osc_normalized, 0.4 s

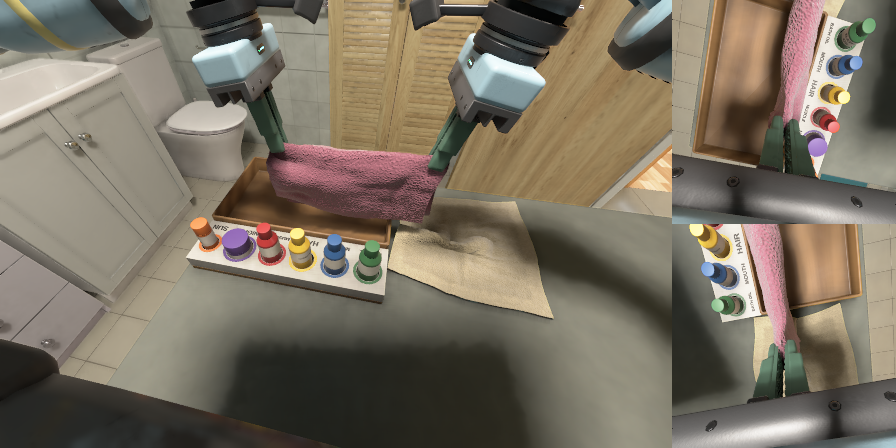R 527 -60 183, -1 21 -98, 100 3 0, 5. L 523 160 185, 0 -21 -98, -100 -3 1, 4. Base. Head 11 49. Camera 224 15 375, 65 13 -75, 20 -98 0

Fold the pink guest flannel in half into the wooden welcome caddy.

[-0.116, 0.462, -0.053, -0.006, 0.001, -0.035, 1.00, -0.082, 0.462, -0.052, 0.001, -0.004, -0.035, 1.00, 0.000, 0.000, 0.000, 0.000, 0.000]
